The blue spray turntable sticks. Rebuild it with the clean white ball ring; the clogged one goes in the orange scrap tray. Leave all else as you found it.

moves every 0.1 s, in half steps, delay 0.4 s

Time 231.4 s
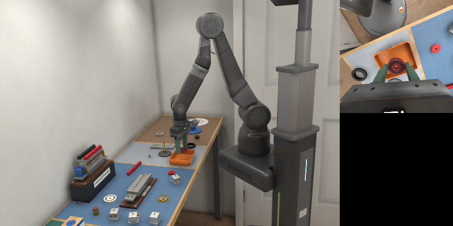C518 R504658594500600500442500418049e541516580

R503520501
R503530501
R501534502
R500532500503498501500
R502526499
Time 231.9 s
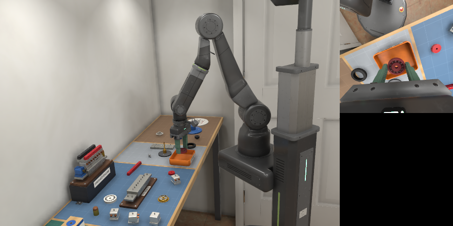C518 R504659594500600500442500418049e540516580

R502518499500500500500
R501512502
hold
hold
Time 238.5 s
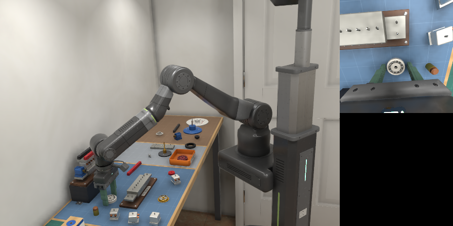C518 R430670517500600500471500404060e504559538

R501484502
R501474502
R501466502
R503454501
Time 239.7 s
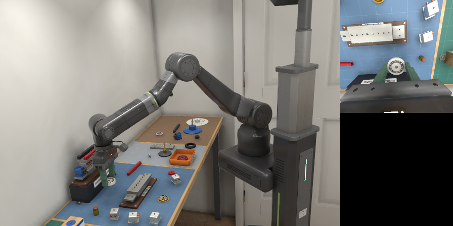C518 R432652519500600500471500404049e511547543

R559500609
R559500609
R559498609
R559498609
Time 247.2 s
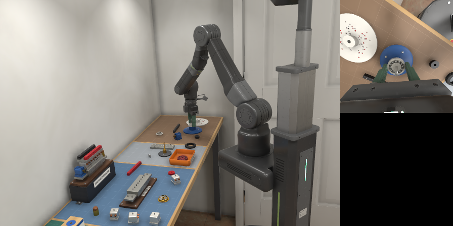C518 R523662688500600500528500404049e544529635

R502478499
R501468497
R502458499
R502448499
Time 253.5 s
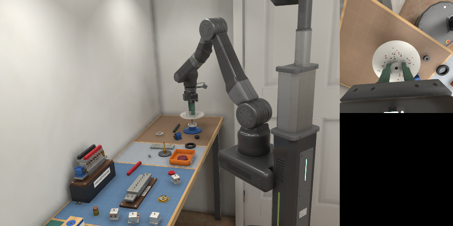C518 R523645689500600501528500404031e550522628

hold
R502500499
R502504499
R502506499
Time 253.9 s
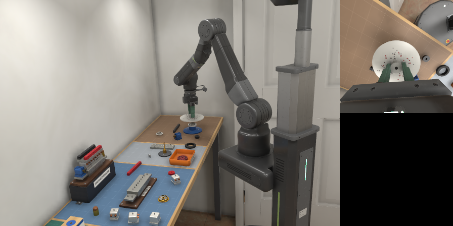C518 R522648687500600500528500404031e549523628

R500506500
R500508500
R501508497
R501508497
R502506499
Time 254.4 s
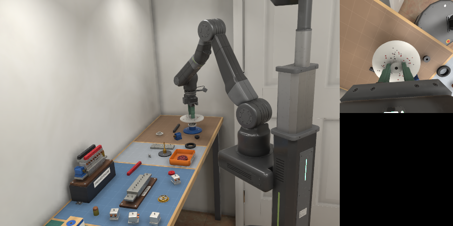C518 R523649688500600500528500404031e549523629

R500504500500490500500
R500502500500476500500
R501502497500466500500
R501500497501462502500
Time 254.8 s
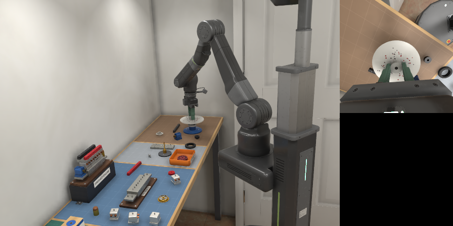C518 R523651688500600500528500404031e548524630

R502500499501462502500
R502500499500462500500
R501502497500462500500
R499504498500462500500
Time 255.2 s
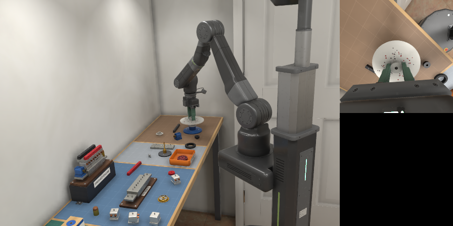C518 R522652688500600500547500412031e547525631

R501506497500462500500
R502504499500464500500
R502502499500472500500
R500506500
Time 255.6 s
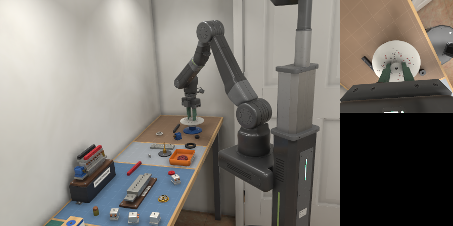C518 R523653688500600500568500427031e547525631

R499508498
R501508497500500500500
R502508499
R502510499
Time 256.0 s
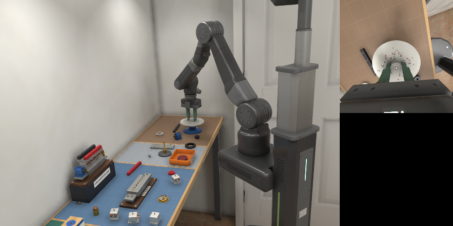C518 R523654688500600500585500448031e547526632

R501506497
R501502497
hold
hold
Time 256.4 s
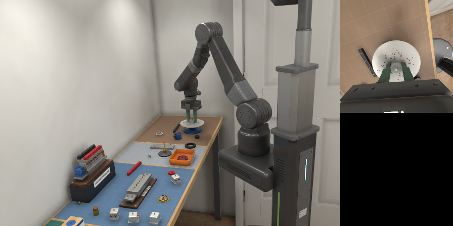C518 R523657688500600500585500448031e546527633

R502500499500500500510
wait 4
R499500498
R499496498
R501490497
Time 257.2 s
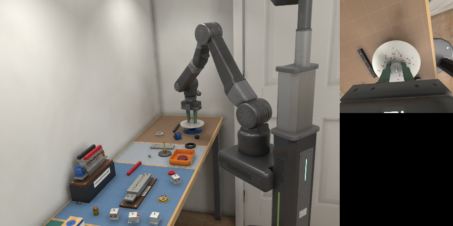C518 R523657688500600500585500448031e546527633

R502484499
R502478499
R500470500
R500464500
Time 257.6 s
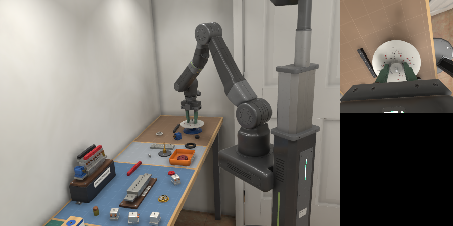C518 R522657688500600500585500448041e545527633

R503466484500496500500
R508474460500492500500
R511484431500488500500
R514492409500488500500
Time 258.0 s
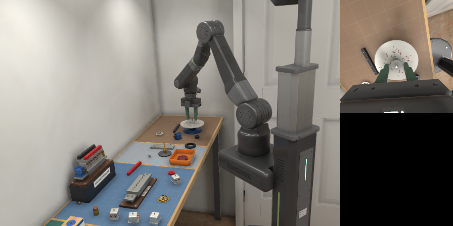C518 R522653688500600500585500448041e547525631

R515506398500488500500
R515522400500488500500
R512538422500486500500
R506552456498486501500
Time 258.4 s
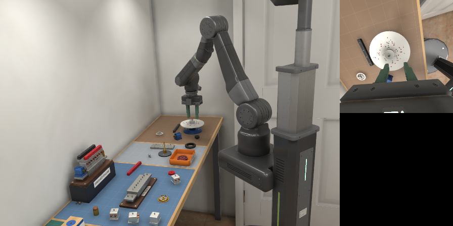C518 R524647677500600500589500454041e551520623

R503552482498488501500
R503536495500488500500
R501518497500490500500
hold
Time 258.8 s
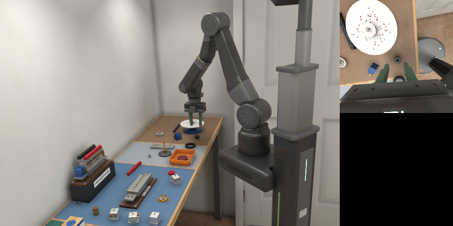C518 R527653658500600500593500463041e551516614

R502500499
hold
R502498499
hold
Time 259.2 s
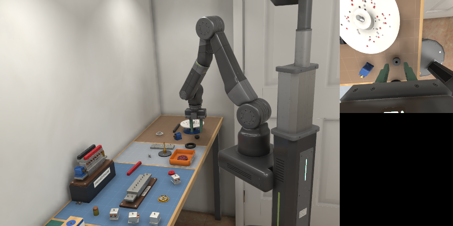C518 R527661657500600500595500470041e546520618

hold
R502516499
R501534497
R501538497
R501530497
R502522499
R502514499
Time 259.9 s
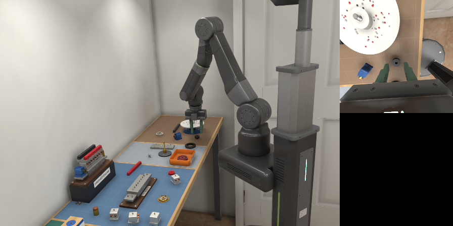C518 R527662657500600500595500470041e545521619

hold
hold
hold
R502500499501500502460
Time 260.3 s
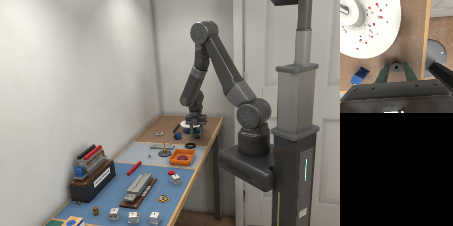C518 R527670657500600500595500470041e540525623

hold
R502500499500500500500
hold
hold
hold
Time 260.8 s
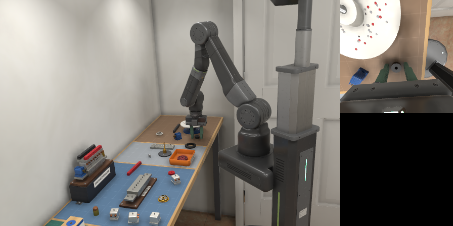C518 R527670656500600500595500470041e539525624

hold
hold
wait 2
R501494497
R501486497
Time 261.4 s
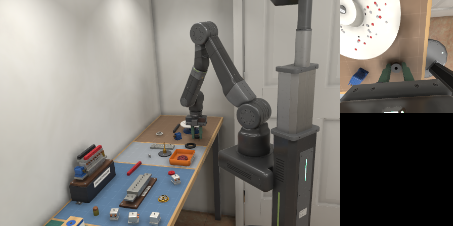C518 R527670657500600500595500470027e539526624

R502478499
R500470500
R500462500
R501454497
R502444499500494500500
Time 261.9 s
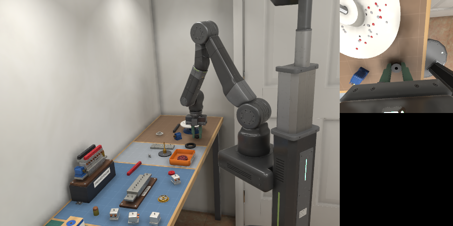C518 R527669656500600500595500470027e540525623

R501436504500482500500
R497436524500474500500
R494442551500472500500
R490460573500472500500
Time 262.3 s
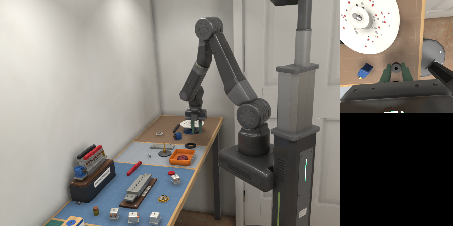C518 R527661656500600500595500470027e546520618

R489482586500472500500
R487498589500472500500
R488504584502472499500
R490510566502472499500
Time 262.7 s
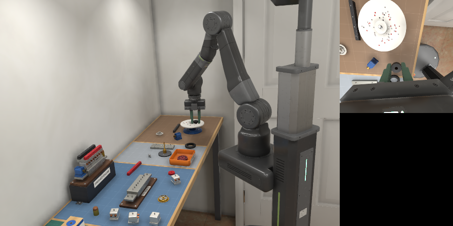C518 R526647662500600500599500487027e554515613

R495516542501472502500
R499518522501478502500
R501514508
R500508500502498499500
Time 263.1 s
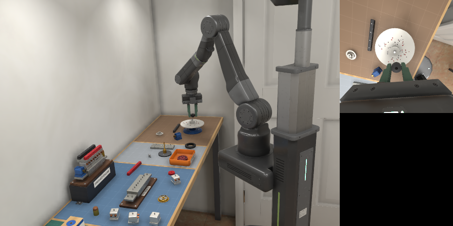C518 R523645681500600499600500509027e551520624

hold
hold
hold
R501500497
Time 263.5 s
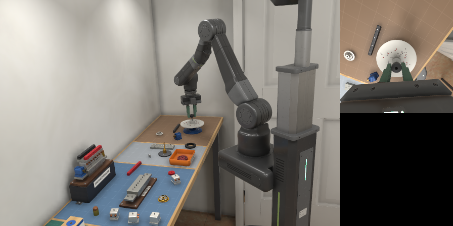C518 R523649688500600499597501524027e549524629

R502504499
R500506500
R500508500
R501508497
R502512499
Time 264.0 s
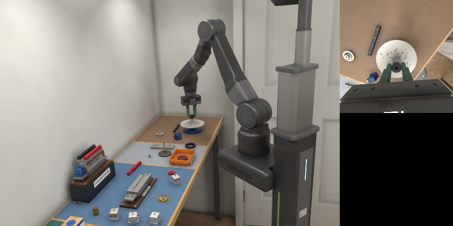C518 R522650688500600500597500524027e549524629

R500508500
hold
R500500500
hold
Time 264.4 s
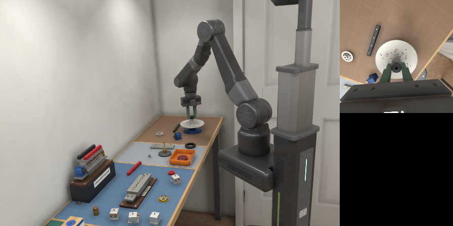C518 R523651688500600500597500524027e548525630

hold
R500500500500546500500
R500500500500592500500
R500500500500608500500
R500500500500610500500
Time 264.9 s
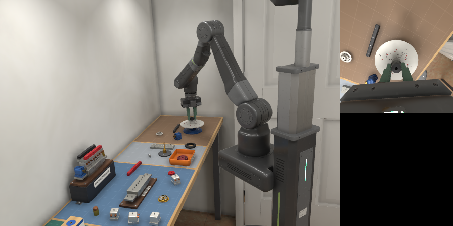C518 R523653688500600500597500524027e547525631

R500500500500610500500
R500500500500610500500
R500500500500610500500
R500500500500610500500
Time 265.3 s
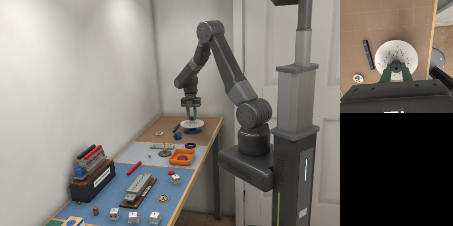C518 R523653688500600500592500460027e547525631

R500500500500610500500
R502500499500610500500
R502500499500610500500
R502500499500610500500
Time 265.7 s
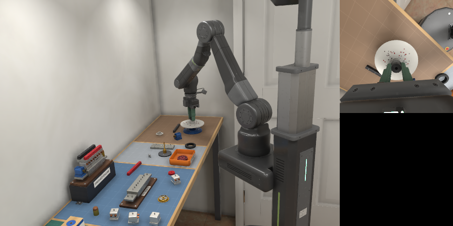C518 R523653688500600500532500405026e547525631

R502500499500610500500
R502500499500608500500
R502500499501608502500
R502500499501610502500
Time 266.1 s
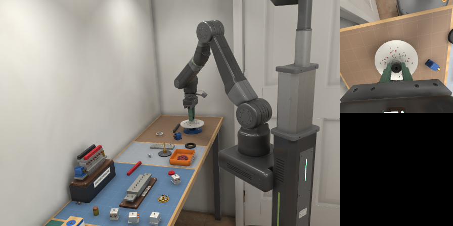C518 R523653688500600500460501408026e547525631

R502500499500610500500
R502500499500608500500
R502500499500608500500
R502500499500608500500
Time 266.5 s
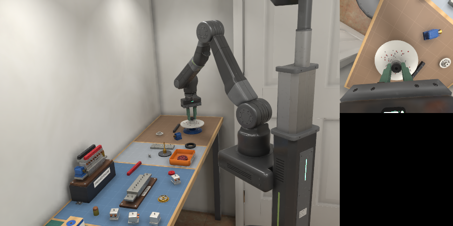C518 R523653688500600500402500478026e547525631

R502500499502610499500
R502500499502610499500
R502500499500608500500
R502500499500608500500
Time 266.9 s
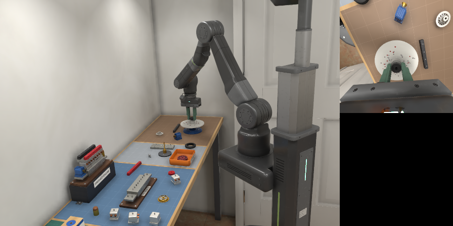C518 R523653688501600499418501557026e547525631

R502500499502608499500
R501500497502602499500
R501500497500564500500
hold
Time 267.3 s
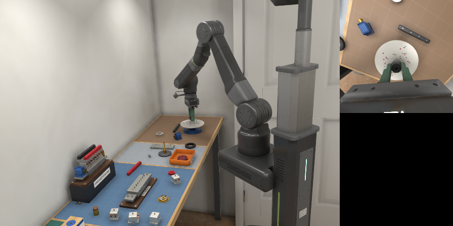C518 R523653688500600499488501599026e547525631

hold
hold
R502500499502500499511
hold
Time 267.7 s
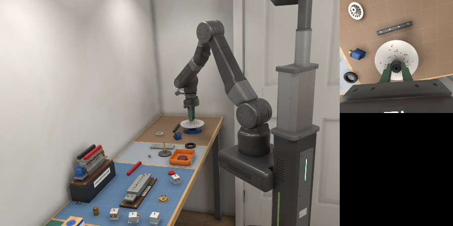C518 R523653688500600499545501589026e547525631

hold
R501500497500500500500
R501498497500476500500
R502498499500430500500
R502498499500400500500
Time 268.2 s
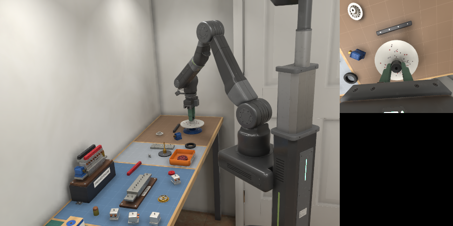C518 R523653688500600500545500589036e547525631

R502500499500392500500
R499498498500392500500
R499498498500392500500
R502498499500392500500
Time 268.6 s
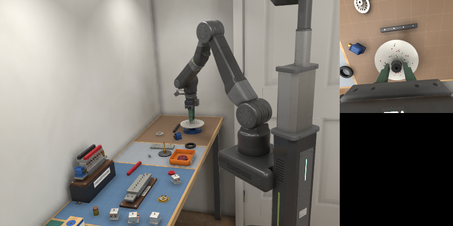C518 R523653687500600500522500598037e547525631

R502498499500392500500
R502498499500390500500
R501500497500390500500
R501500497500392500500
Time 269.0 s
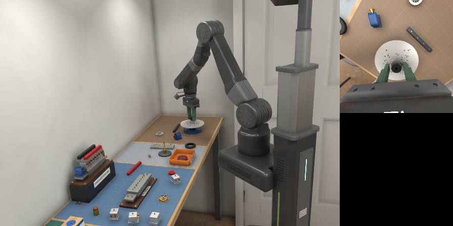C518 R523653687501600500443500582037e547525631

R500498500500392500500
R500498500500392500500
R502498499500392500500
R501498497500392500500
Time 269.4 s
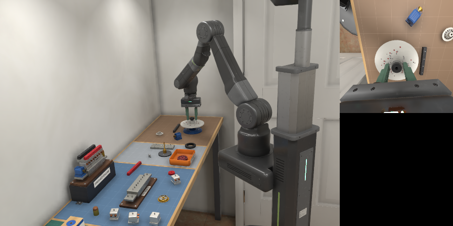C518 R523653688500600500401500513037e547525631

R501498497500390500500
R501498497500390500500
R502498499500392500500
R502500499500392500500
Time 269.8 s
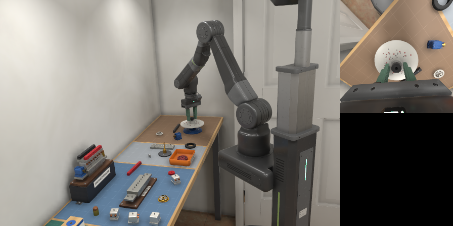C518 R523653688500600500417500444037e547525631

R500500500500392500500
R499498498500392500500
R501498497500390500500
R501498497500390500500
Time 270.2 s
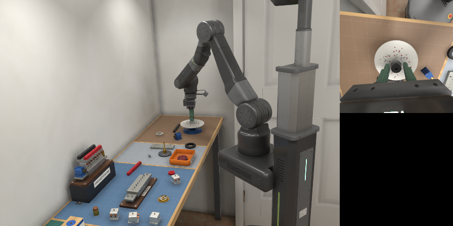C518 R523653688500600500497500400037e548525631

R502498499500392500500
R500498500501392502500
R502498499501392502500
R502498499500416500500
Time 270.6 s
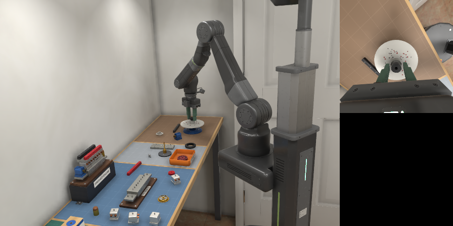C518 R523653687500600500572500431037e548525631

R501500497500460500500
R499500498
hold
hold
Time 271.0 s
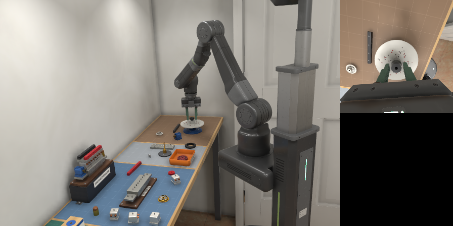C518 R523653688499600500600500496037e548525631

R502498499500500500463
hold
hold
hold
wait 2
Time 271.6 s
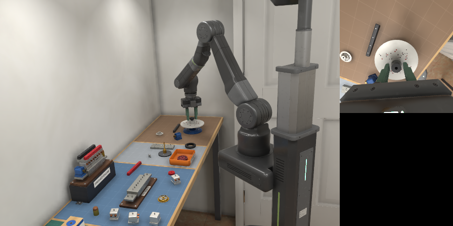C518 R523653688500600499597500524037e548525631

R501500497502526499500
R501500497502570499500
R501500497500598500500
R501500497500608500500
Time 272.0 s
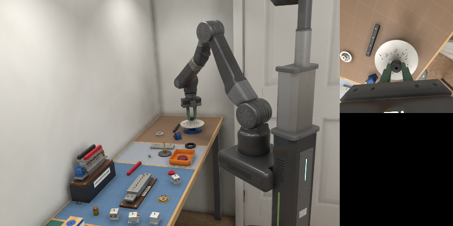C518 R523653688500600499597500524027e548525631

R501500497500608500500
R502500499500608500500
R502500499500610500500
R502500499500610500500
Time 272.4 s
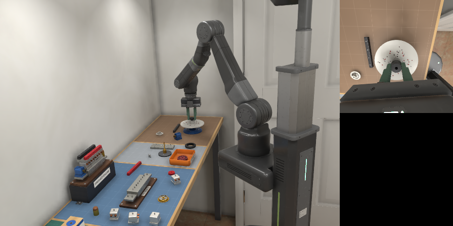C518 R523653688500600500595500469027e548525631

R501500497500608500500
R501500497500608500500
R501500497500610500500
R502500499500610500500
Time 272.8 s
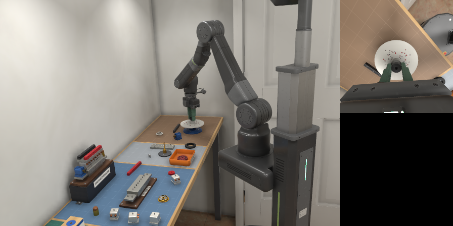C518 R523653688500600500541500409027e548525631

R502500499500608500500
R502500499500608500500
R501500497500608500500
R501500497500608500500
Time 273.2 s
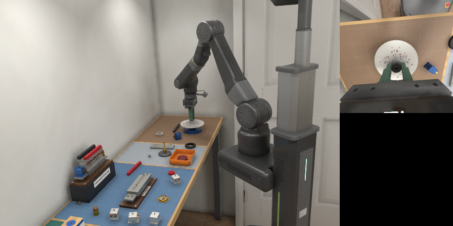C518 R523653688500600500460500408027e547525631

R501500497500610500500
R502500499500610500500
R502500499500608500500
R502500499500608500500
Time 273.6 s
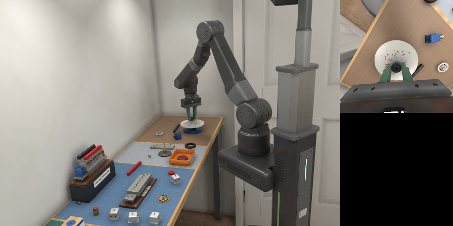C518 R523653688500600500405500468027e547525631

R501500497500610500500
R501500497500610500500
R501500497500608500500
R501500497500608500500
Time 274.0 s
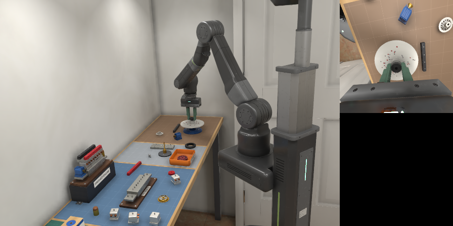C518 R523653688500600500413500549027e547525631

R501500497500608500500
R501500497500610500500
R501500497500584500500
R501500497500540500500
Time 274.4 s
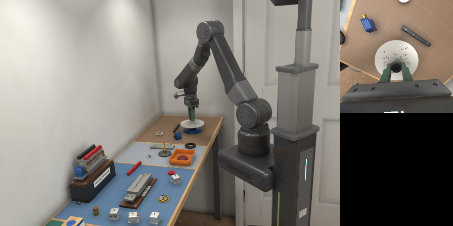C518 R523653688500600500477500597027e547525631

hold
hold
R501500497500500500510
hold
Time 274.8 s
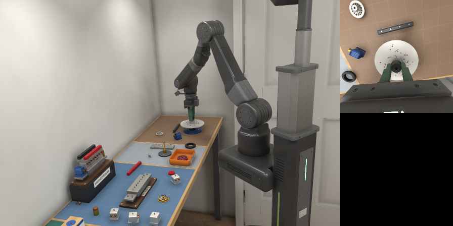C518 R523653688500600500541500591027e547525631

hold
hold
R502498499500490500500
R502498499500452500500
R500498500500412500500
